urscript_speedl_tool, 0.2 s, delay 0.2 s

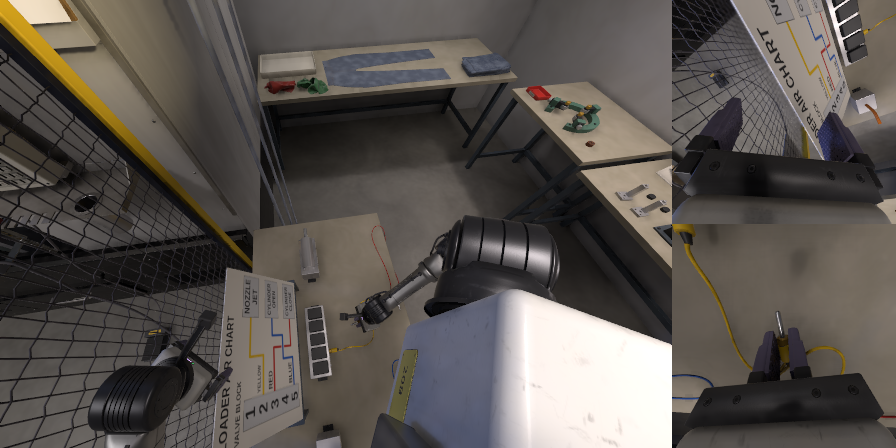R 97 970 105, -27 96 -12, -30 3 95, 14. L -279 557 -22, -4 98 18, 85 13 -51, 94. Base. Camera 1024, 0 87 50, 100 0 0

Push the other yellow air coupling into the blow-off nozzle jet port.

speedl(in_tool([0.037, -0.221, 0.018, 0.05, 0.03, 0.08]), a=5) # right
rq_move(255) # right
speedl(in_tool([0.000, 0.000, 0.000, 0.00, 0.00, 0.00]), a=5) # left
rq_move(0) # left
set_base([0.000, 0.000, 0.00])
